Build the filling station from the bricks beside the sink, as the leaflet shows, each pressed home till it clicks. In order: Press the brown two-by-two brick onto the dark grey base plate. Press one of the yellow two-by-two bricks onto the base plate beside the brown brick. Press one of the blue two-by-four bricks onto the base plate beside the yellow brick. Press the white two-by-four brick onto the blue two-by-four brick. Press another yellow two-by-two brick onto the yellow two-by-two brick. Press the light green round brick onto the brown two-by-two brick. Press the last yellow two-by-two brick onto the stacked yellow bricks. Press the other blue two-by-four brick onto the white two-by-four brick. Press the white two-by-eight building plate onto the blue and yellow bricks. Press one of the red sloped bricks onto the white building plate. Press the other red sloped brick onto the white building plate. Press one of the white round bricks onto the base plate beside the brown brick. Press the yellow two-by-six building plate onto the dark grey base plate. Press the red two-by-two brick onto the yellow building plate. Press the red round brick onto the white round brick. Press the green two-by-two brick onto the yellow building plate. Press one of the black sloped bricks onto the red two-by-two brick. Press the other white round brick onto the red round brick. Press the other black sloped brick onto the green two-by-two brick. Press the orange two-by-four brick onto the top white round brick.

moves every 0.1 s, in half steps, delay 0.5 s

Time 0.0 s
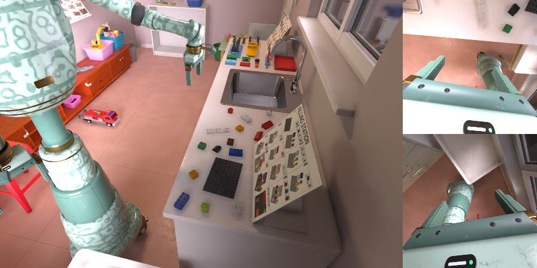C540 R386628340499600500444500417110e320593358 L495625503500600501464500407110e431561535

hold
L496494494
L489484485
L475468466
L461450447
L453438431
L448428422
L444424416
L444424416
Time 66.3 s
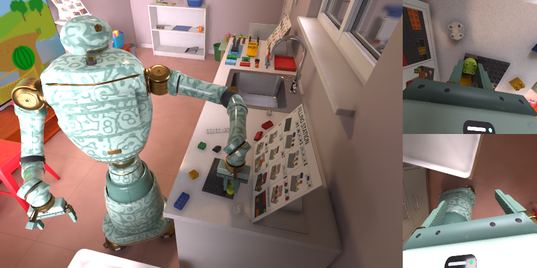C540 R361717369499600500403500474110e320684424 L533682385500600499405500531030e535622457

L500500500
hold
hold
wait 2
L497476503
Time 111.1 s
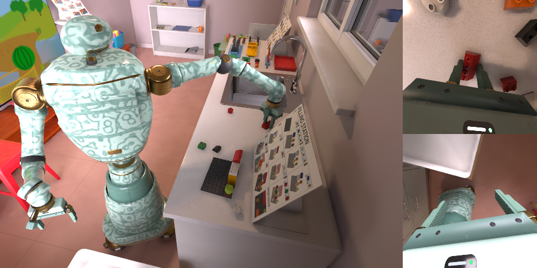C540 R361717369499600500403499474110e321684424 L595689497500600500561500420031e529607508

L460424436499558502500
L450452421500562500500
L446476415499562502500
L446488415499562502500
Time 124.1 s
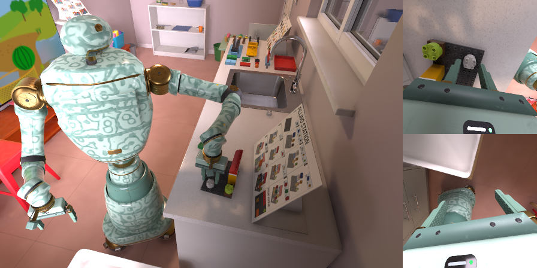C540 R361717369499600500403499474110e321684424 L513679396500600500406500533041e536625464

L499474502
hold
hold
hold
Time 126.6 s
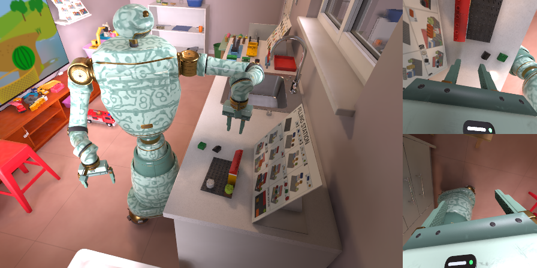C540 R387717420499600500402499479110e349684477 L540652439500600501407500538041e566614504

hold
hold
L512504518
L526512537500502500504
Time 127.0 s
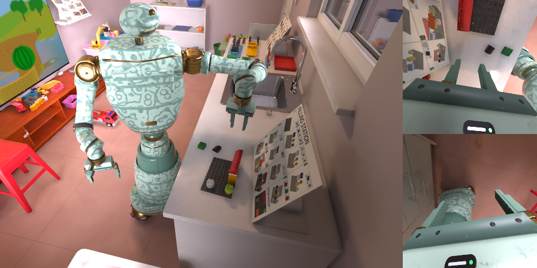C540 R390717425499600500402499479110e352684482 L544652444500600500407499538041e570614508

L546522562498506499500
L561528582499514497514
L571530594499528491500
L575532596499540487518
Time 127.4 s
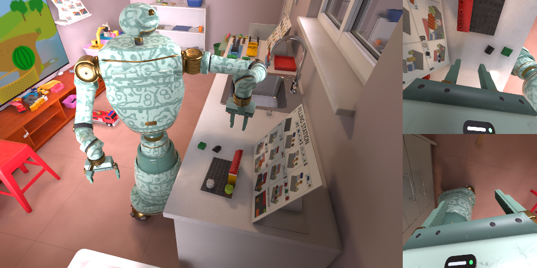C540 R390717425499600500402499479110e352684482 L544652444500600501407499538041e570614508

L573532595498550484500
L576532592499556482518e465464611
L587530582501560481500
L597530564504562480514
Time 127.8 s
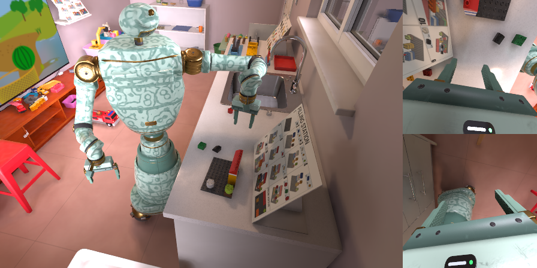C540 R390717425499600500402500479110e352684482 L553656456501600500410501543059e571613525

L607526534507560479500
L614520502507560477500e503518499
L617514475508560475500e516526472
L618510456510558476500
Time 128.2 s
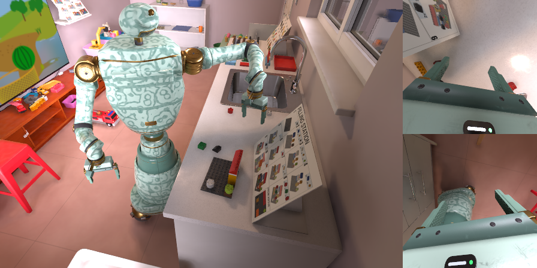C540 R390717425500600500402500479110e352684482 L570664477512599496431511571095e566603551

L617508447513554475500
L614508445513550475500
L607512447511544479500
L596514451510536482500
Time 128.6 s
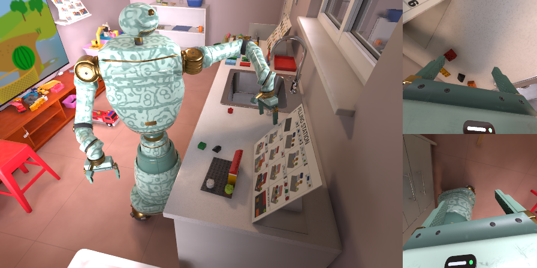C540 R390717425499600500402500479110e352684482 L596670484525596491478515596109e564605556

L567518465505522487500
L540522477
L519516486499502497500
hold
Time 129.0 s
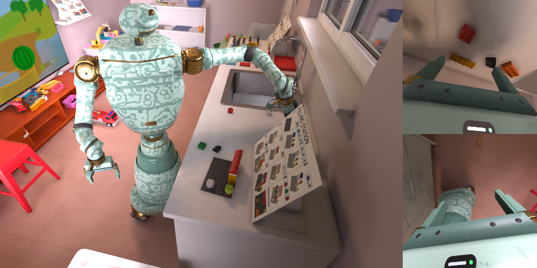C540 R390717425499600500402499479110e352684482 L619672475536593488515507599109e568608546

hold
L497500497500500500500
hold
L498500499
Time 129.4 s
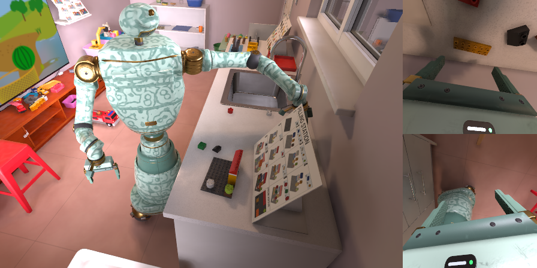C540 R390717425499600500402499479110e352684482 L635677468541590486533500594109e571612533

L497502501
L497522503
L497544503
L497550503
